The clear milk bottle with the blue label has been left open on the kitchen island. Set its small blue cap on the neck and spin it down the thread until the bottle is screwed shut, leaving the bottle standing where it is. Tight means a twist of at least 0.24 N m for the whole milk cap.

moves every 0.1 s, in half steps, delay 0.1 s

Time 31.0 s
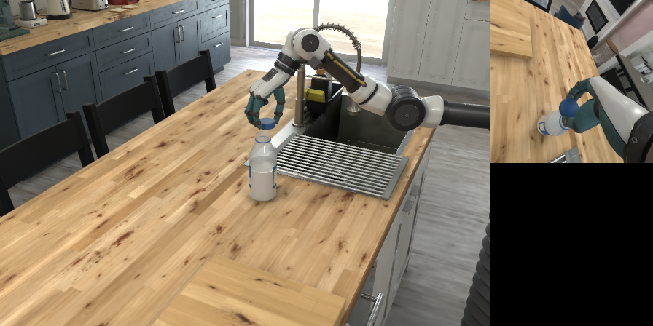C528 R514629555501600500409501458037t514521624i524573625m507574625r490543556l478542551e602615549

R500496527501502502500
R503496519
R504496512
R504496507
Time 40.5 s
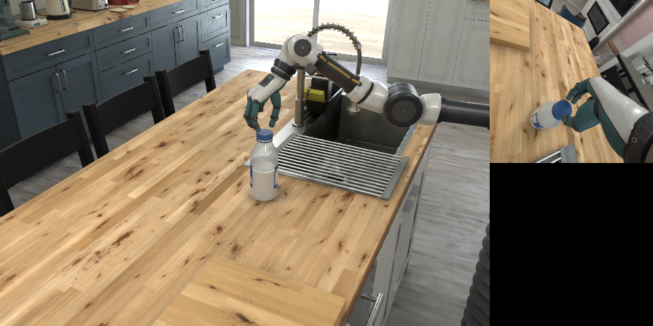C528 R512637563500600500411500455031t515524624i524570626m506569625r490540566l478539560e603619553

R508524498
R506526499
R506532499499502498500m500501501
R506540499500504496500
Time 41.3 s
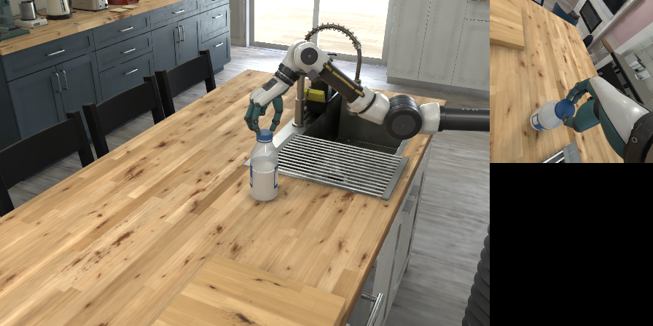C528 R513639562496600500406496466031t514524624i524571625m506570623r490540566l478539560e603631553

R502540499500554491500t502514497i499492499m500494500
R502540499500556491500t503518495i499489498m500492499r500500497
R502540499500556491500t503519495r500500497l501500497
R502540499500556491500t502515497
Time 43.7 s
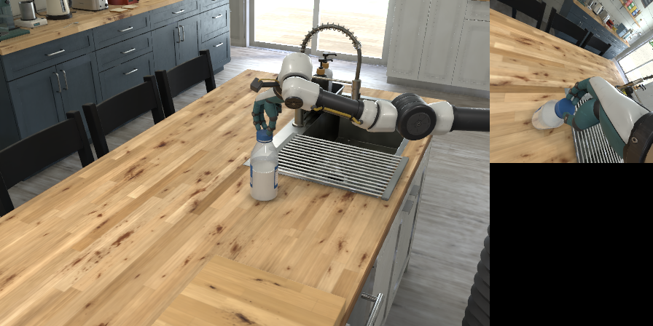C528 R513639562498600501452499588025t515527624i524570625m506566623r490541561l479540555e603614534

R503482496499496498500t500492501i500505501m501508503r500500504l500499504
R504482495500492500500t500494501m501508502
R507486496500484500500t500504500i500497500m500499500l500500501
R510492497500474500500t501511498i500493499m500494498r500500498l500501499
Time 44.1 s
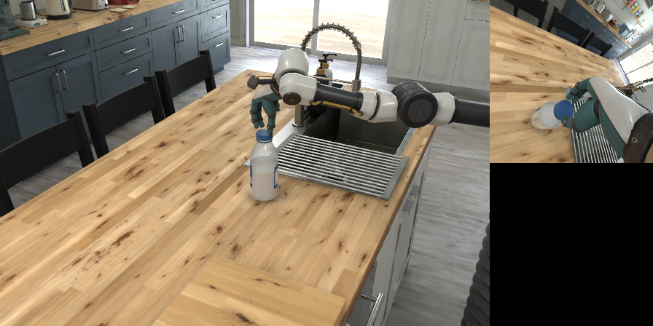C528 R512637562500600500449500586040t515519625i524574626m506575626r490540566l479539560e603613534

R509496500500460500500t500506499i500497499m500497499r499500500l500501500
R504498500500446500500t500499500m500498500l501500500
R503494501500436500500t499496501r500500501
R504494500500430500500i500500501
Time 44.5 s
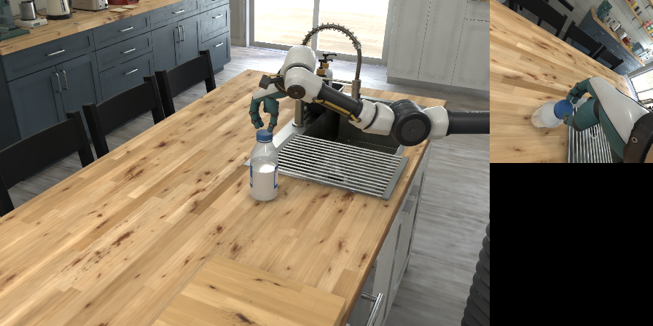C528 R513637562500600500426500567030t515525624i524570625m506570625r490540566l479539560e602627538

R504496498500428500500
R504498498500426500500
R502496499500428500500
R502496499498428501500
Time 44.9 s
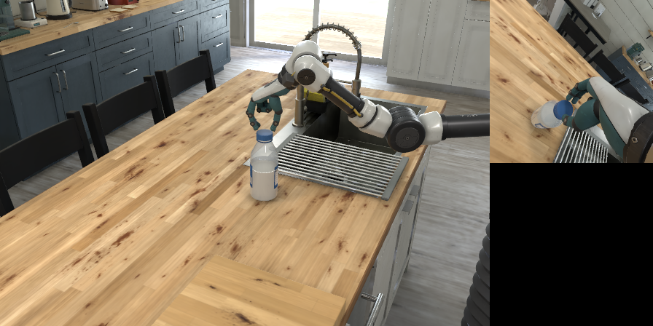C528 R513637562500600501403500523031t515524624i524569626m506570625r490540566l479539560e602631545

R502496499498428501500
R504496500500430500500
R504496498500438500500
R504496498498452501500
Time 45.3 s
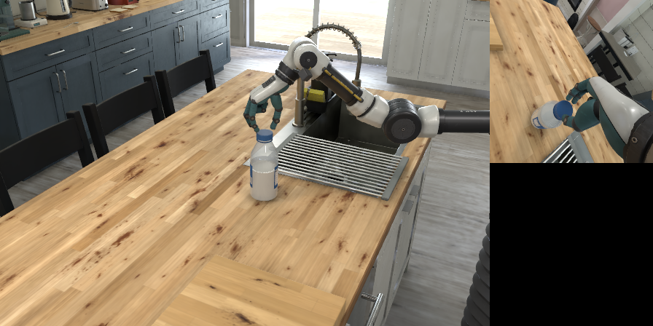C528 R513637562501600501403501475031t515524624i524569626m506570625r490540566l479539560e602624551

R504496498498468501500
R505496497500482500500
R505496497
hold
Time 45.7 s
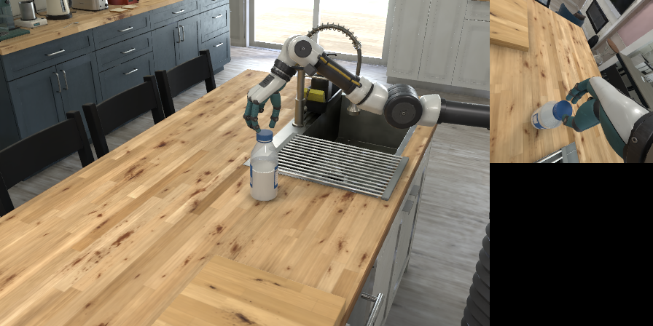C528 R512637562501600500410501455031t515524624i524569626m506570625r490540566l479539560e603618552

hold
R506506499
R509516500
R509524500
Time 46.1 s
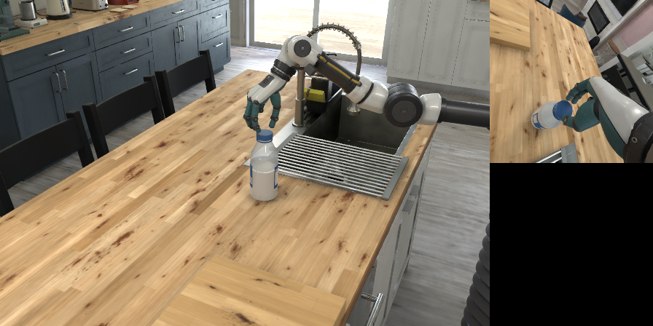C528 R513639562501600500410501455031t515524624i524569626m506570625r490540566l479539560e603621553

R506524499
R506532499
R506540499501504497500
R504542500500514496500t501500500i500501500
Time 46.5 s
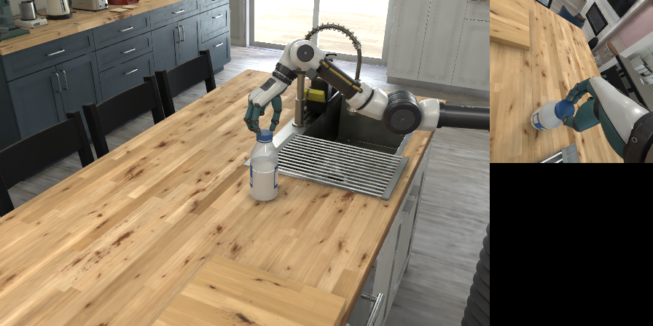C528 R513639562497600500410498456031t514524624i524569626m506570624r490540566l479539560e603626554

R504542500501524493500m501500502
R503542501500536491500i500501500
R502542499500548491500t502500500m500502502
R504542498500558491500t502505499i500497499m500500501r500500499l500500499
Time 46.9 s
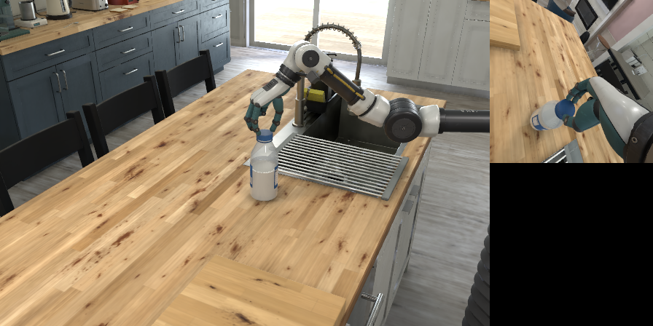C528 R513639562496600500403496478031t514524624i524570625m507571624r490540566l479539560e603633552

R504542498500566491500t502509498i499495499m500498500r500500497l500500497
R504540498500570491500t502514498i499492499m500495500
R504540498499570489500t502518495i498489498m499492499r500500497
R501540497499570489500t502519495i498488498m499491499r500500497l501501497
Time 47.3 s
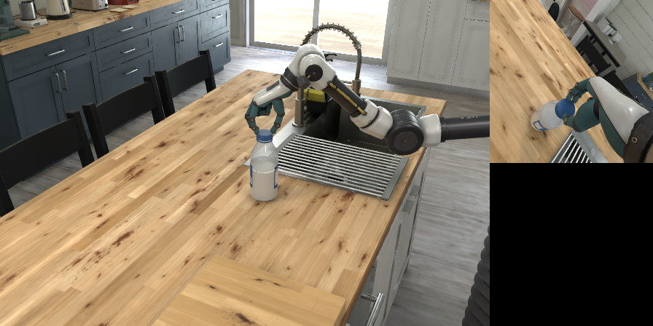C528 R514639562496600500403496523026t514529623i524571625m506569623r490540563l479539557e603637546

R502542499500570491500t502515496i498489498m500494500
R502540499500564491500t503510498i499491499m500501501r500500497
R502540499500556491500t503505499i499493499m500504501r500500497l500500498
R501540502500546491500t502502500i499494499m500506502l500500498
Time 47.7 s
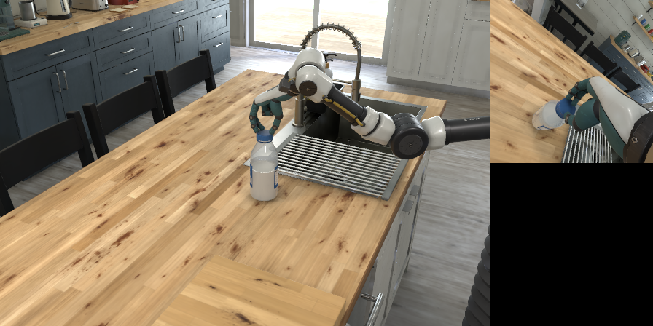C528 R514640562496600500419497558023t513530623i525571625m506564623r490540560l479540554e602633539

R503540501500534491500t502500500i498495499m500506502r500501498
R503540501500520491500t502499501i498496500m500506502l500501499
Rt502497501i498497500m500507502r499501501l500501501
Rr499500502l500500502
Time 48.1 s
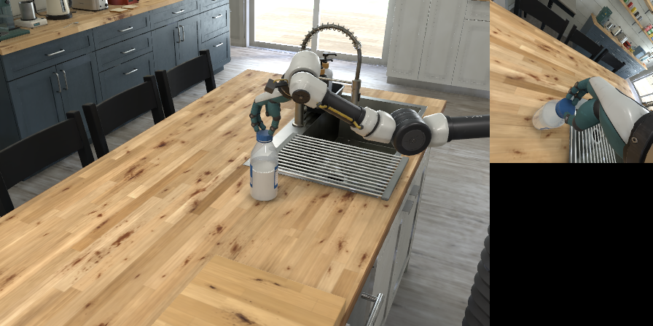C528 R514640562496600500432497573024t514529623i525571625m506565623r490541558l479540552e602630536

R503540501500500491500t501496501r500500503l500499503
Rr500500503l500499503
R500532500t501496501i499498500r500500502
R498516496t501494501i499500500m501506502r500500502
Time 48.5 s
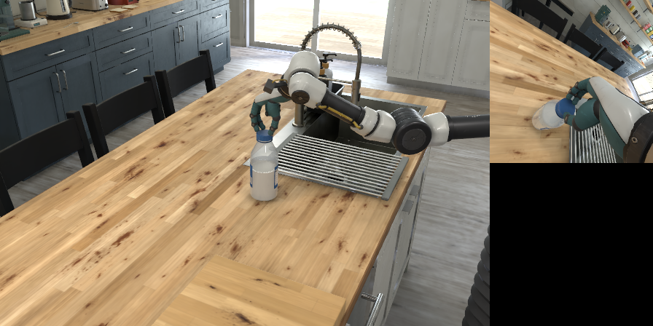C528 R514640562496600501432497573025t514529623i525571625m506567623r490541561l478540556e602629536

R497502495t501492501i499502500r500499503l501499503
R498488496r500499503
R502482495499498498500t501492501i499504501m500506503r500500502
R504480495500492500500i500502501m500505503r500500502l500500501
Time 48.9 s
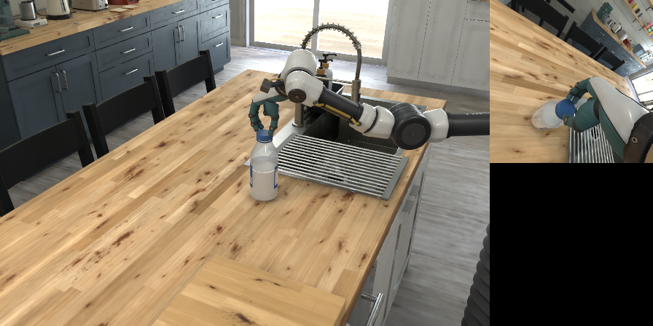C528 R512639562500600500432500574034t515522624i524572625m507572624r490540565l479539559e602624536

R507484496500482500500t500503500i500499500m500500501
R507490501500474500500t501515498i500494499m500494498r500500499l500501499
R504496500500462500500t500506499i500497499m500495498r499500500l501500500
R504498500500446500500t501514497i499492499m500491498r500500498l500501498
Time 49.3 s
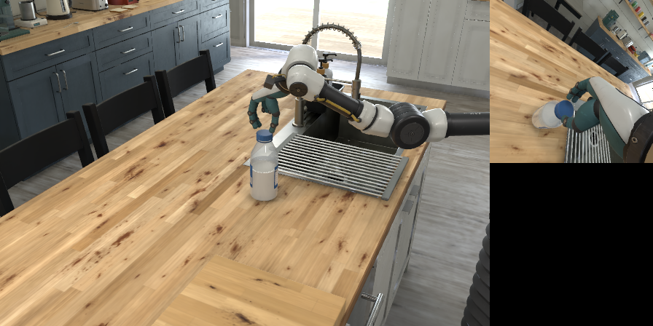C528 R513637561500600500423500563028t515528623i524570625m506571625r490540565l479539559e602628538

R504498498500436500500t499494501i500500501m500500501r500500501l500500501
R504496500500432500500i500501501
R502496499500438500500
R502496499500450500500
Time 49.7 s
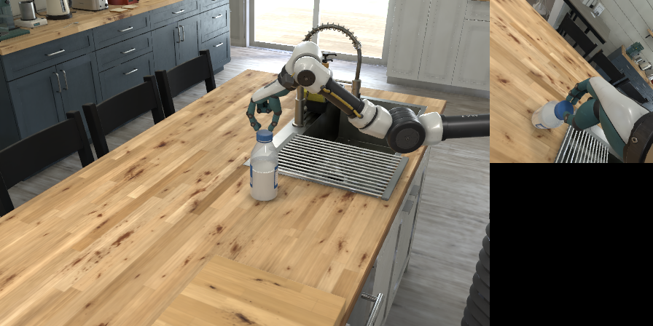C528 R513637562500600501402500520029t515525624i523569625m506569625r490540566l478539559e602631544

R504496498498468501500
R504496498498482501500
hold
R504496498500498500500
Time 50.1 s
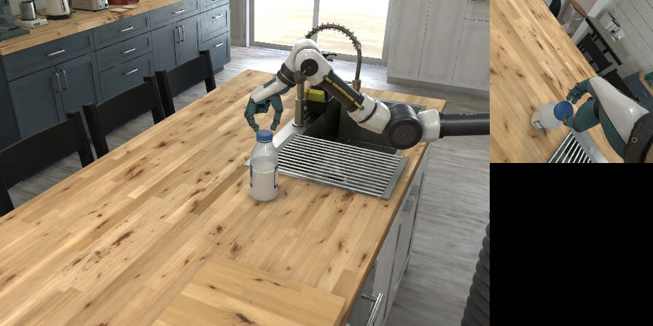C528 R513637562500600500400500504031t514524624i524569625m506569625r490540566l478539559e602631547

hold
hold
R506506499
R506516499
R507524501
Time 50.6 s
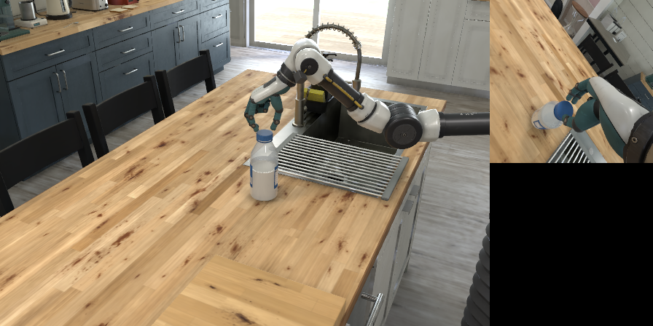C528 R513639562500600500400500504031t514524624i524569625m506569625r490540566l478539559e603633547

R504526500
R504534500501502497500m500501501
R504542500500506496500
R504542500499514494500
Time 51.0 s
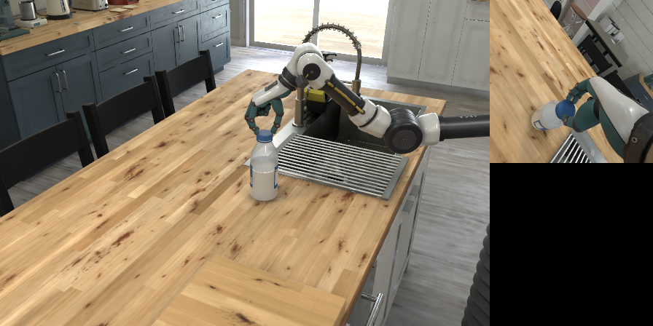C528 R513640562497600501400497505031t514524624i524570625m506570623r490540566l478539559e603636548

R502542499498522492500t501500500m500503502
R502542499500526491500t501505499i500497499m500500501r500500499l501500499
R502542499500526491500t501510498i500494499m500497501r500500497l501500497
R502540499500518491500t502517496i499491498m499494500
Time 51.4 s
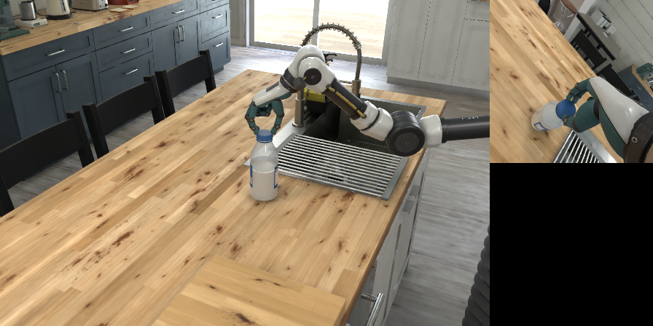C528 R513640562496600501402496519031t514525623i524570625m507571623r490540565l479539559e603637545

Rt503521495i498489498m499492500r500500497
Rm499492499r500500497l501500498
Rt503516496i498490498m500496500l501500498
Rt503511498i499492499m500501501r500500497l500500498
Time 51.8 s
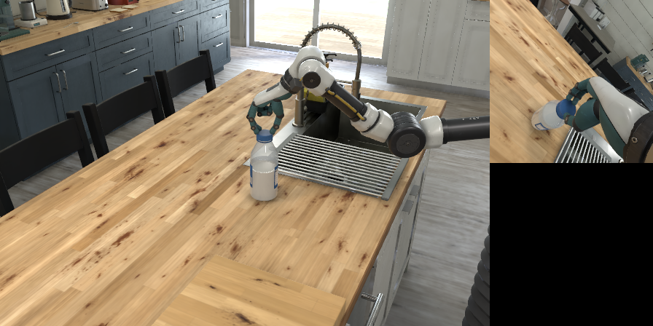C528 R513640561497600500403497525023t513529623i524570625m506564622r490540562l479539556e603637545

R500544500500502491500t502504499i499494499m500505502r500500497l500500498
R501552497500506491500t502502500i499495500m500506502l500500498
R501556497500514491500t502500500i499496500m500506502r500501498l500501498
R500556496500524491500t502498501i499497500m500507502r500502500l500501500
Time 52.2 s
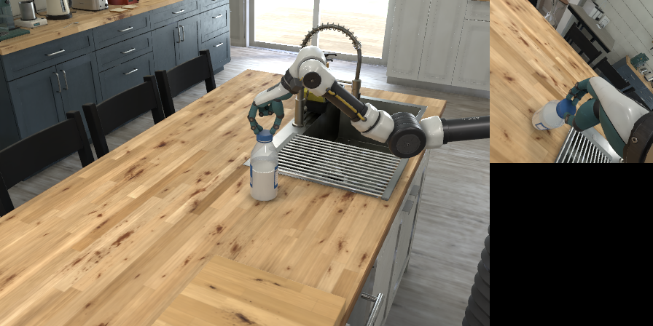C528 R514640561496600500404496529023t512530623i524571625m506565622r490540558l479540553e603637544

R498556496500530491500t503497501l500501501
R498556496499534489500t504496502r500501502l500500502
R498554496501534488500t504497502r500500502
R497554495501534488500t505500501i498495500m500503502
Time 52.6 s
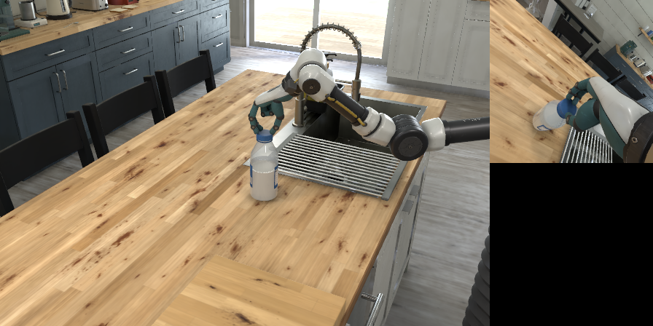C528 R514640561495600500411495546023t510530622i525571625m506567622r490542560l478540554e603636540

R498554496499534489500r499500499l500500499
R498554496497536490500r499501498l500501498
R498556496497536490500t506498501i498496500m500503502
R498556496499536489500t506497502i498497500l501500500
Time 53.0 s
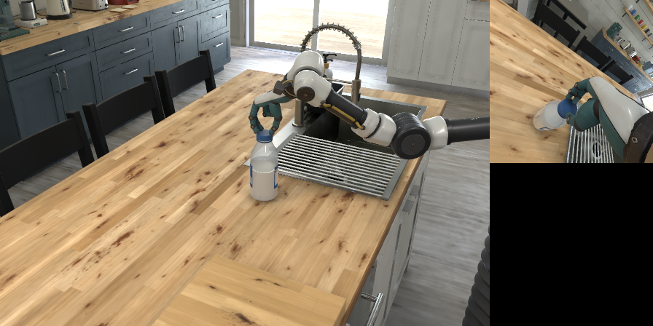C528 R513640560495600501424496565023t509531622i525570625m506568622r490542559l478541553e602632537

R500556496498528487500t507496502i498498500r500499501
R501554497496516488500r500499502l501499502
R501554497497508490500t508495502m500502502
Rr500500502l500500502
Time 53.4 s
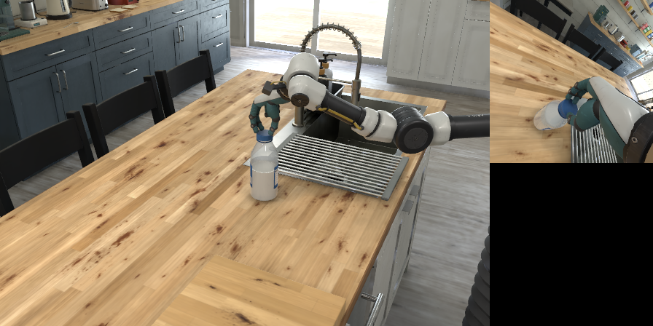C528 R513640560496600501434496575023t507531622i526570625m506569622r490541560l479540555e602628535

hold
R502554499497500490500t508496502
R502552499497486490500i498497500r500500499l501500500
R502550499497472490500t508497502l501500499
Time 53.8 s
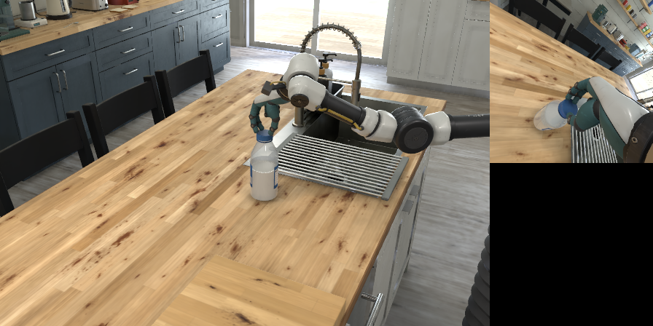C528 R513640560496600502433496574023t508531622i526570625m506569622r490541561l478540556e602630535

R499548498497464490500m501501502
R498542496499464489500r500500499
R498526496500474491500t503496502i499498500m501504502r500500501l500500501
R497510495498488492500t502493502i499500500m500505502r500500502l500499502
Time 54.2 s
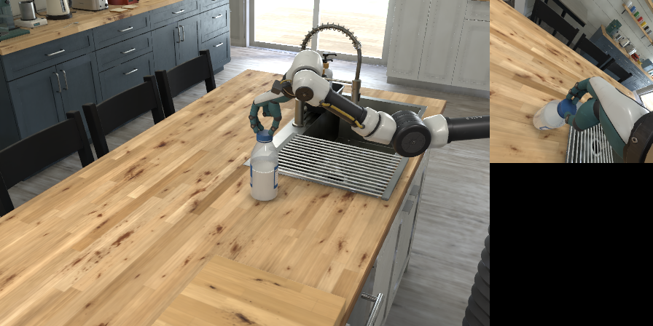C528 R513640561497600501417497556024t514530623i524571625m506567623r490541560l479540555e602633538

R497496495t501491501i500502500m500506502l500499504
R501482493t501488501i500505500m500509502r500500502l500499504
R505464493t501475500i500519500m500522502r500500502l500500502
R512444496t500483501i500516500r500500502l501500501
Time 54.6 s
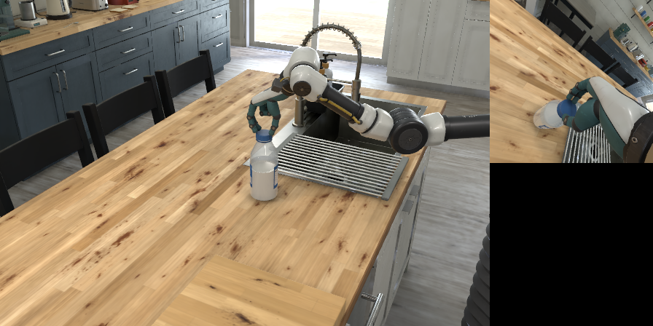C528 R512638560500600500417500555039t515520624i524574625m506574625r490541563l478539559e602628538

R525422496t500489500i500510500m500511500r500500502
R538412496t500498500m500501500
R559416492r500499501
R571432491r500499501
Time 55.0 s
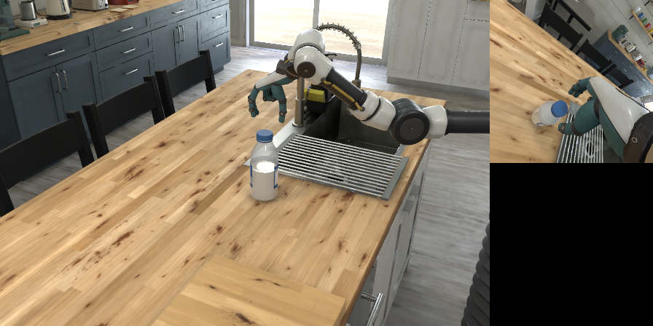C528 R519621560500600500417500555067t515506624i524587625m506588626r490541565l479539559e602622537

R571454491
R557472493
R533488494
R514496497
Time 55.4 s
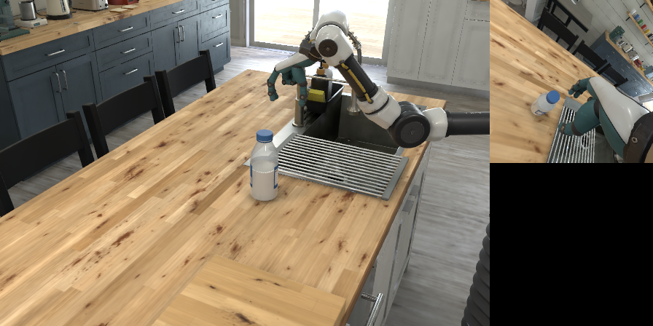C528 R529615558499600500417500555067t515506624i524587625m506587626r490540566l479539559e602626536

R505498497
hold
hold
hold
hold
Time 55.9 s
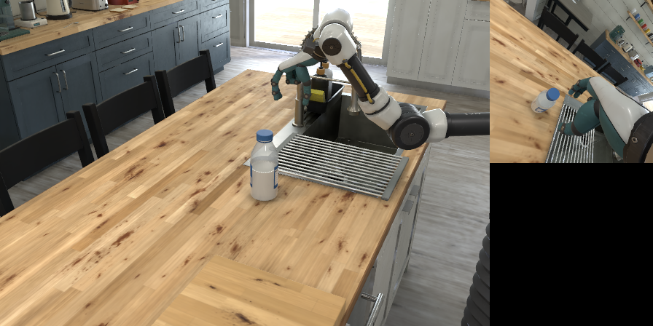C528 R530615558500600500417500555067t515506624i524587625m506587626r490540566l479539559e602626536

R502496499
hold
hold
hold
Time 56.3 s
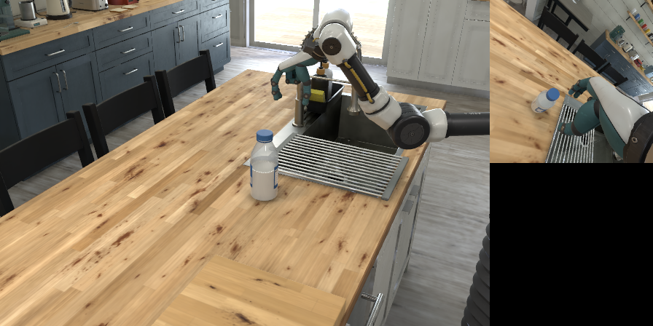C528 R530615558500600500417500555067t515506624i524587625m506587626r490540566l479539559e602626536

hold
hold
hold
hold
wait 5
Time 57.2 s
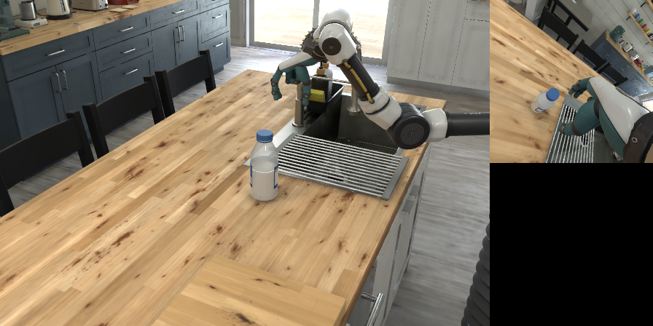C528 R530615558500600500417500555067t515506624i524587625m506587626r490540566l479539559e602626536

hold
hold
hold
hold
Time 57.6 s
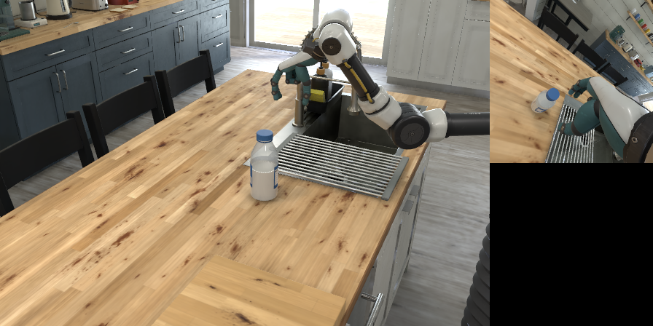C528 R530615558500600500417500555067t515506624i524587625m506587626r490540566l479539559e602626536

done
